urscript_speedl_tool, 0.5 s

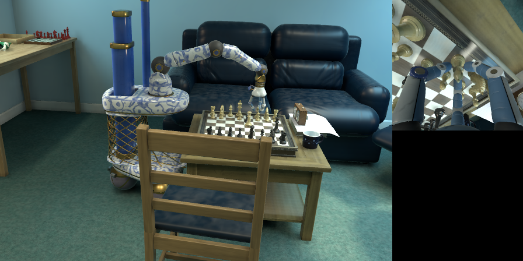R 411 732 2265, 0 100 0, 100 0 6, 29, tips 0 -22 147, 19 11 146, -21 12 146. Base. Camera 839, 1 36 93, 100 -3 0

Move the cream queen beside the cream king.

speedl(in_tool([-0.047, -0.028, -0.108, 0.00, 0.00, 0.00]), a=5)
rq_move(189)
set_thumb([0.000, -0.009, 0.000])
set_index([0.008, 0.004, 0.000])
set_middle([-0.005, 0.002, 0.000])
set_base([0.000, 0.000, 0.000])
